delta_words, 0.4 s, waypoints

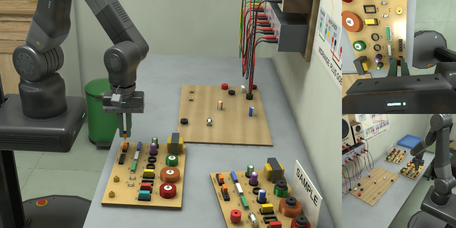R -125 646 1140, 0 100 1, -100 0 1, 9. Base. Camera 735, 0 46 89, 100 -1 0

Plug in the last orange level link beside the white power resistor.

R left 8 down 40 near 20 cw 3 close 3 B500500500
